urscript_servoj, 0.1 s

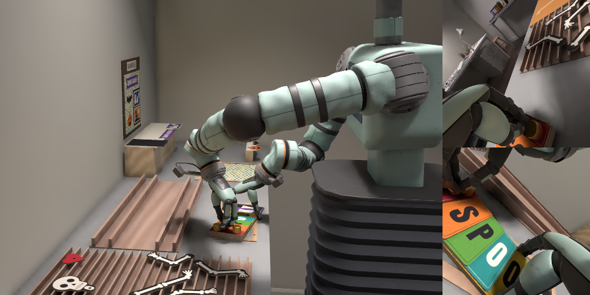R joints 25 15 -59 113 29 -123 115, 358 -22 9, 3 0 -100, 99 -16 3, 81, tips 13 -7 104, 17 87 105, 4 86 105. L joints 79 26 -92 77 141 -123 -110, 400 106 34, 0 0 -100, 75 -66 0, 0, tips 10 -38 101, 20 -43 105, 6 -46 106. Torso joints 281. Base. Camera 317 1202 505, 8 -97 -25, -100 -9 2
servoj([0.4300, 0.2555, -1.0255, 1.9759, 0.5102, -2.1486, 2.0152]) # right
rq_move(0) # right
set_thumb([0.013, -0.007, 0.104]) # right
set_index([0.017, 0.087, 0.105]) # right
set_middle([0.004, 0.086, 0.105]) # right
servoj([1.3710, 0.4475, -1.5984, 1.3514, 2.4623, -2.1554, -1.9255]) # left
rq_move(255) # left
set_thumb([0.010, -0.038, 0.101]) # left
set_index([0.020, -0.043, 0.105]) # left
set_middle([0.006, -0.046, 0.106]) # left
set_torso([0.281])
set_base([0.000, 0.000, 0.0000])

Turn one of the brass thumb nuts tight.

servoj([0.4326, 0.2604, -1.0312, 1.9720, 0.5127, -2.1370, 2.0105]) # right
rq_move(48) # right
set_thumb([0.010, 0.010, 0.107]) # right
set_index([0.018, 0.073, 0.108]) # right
set_middle([0.004, 0.083, 0.106]) # right
servoj([1.3765, 0.4507, -1.5979, 1.3491, 2.4732, -2.1548, -1.9188]) # left
set_thumb([0.013, -0.033, 0.104]) # left
set_index([0.019, -0.043, 0.105]) # left
set_middle([0.005, -0.045, 0.104]) # left
set_base([0.000, 0.000, 0.0002])
